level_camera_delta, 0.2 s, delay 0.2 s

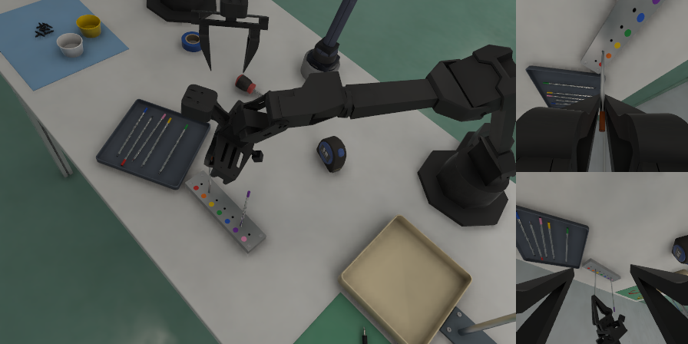R 11 547 602, 3 84 -54, 100 0 6, 66. L -13 582 385, -48 87 10, -23 -2 -97, 4. Camera 713, 11 84 53, 99 -14 0

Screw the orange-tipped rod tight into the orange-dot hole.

R500500500500500500500 L501500503503574500496
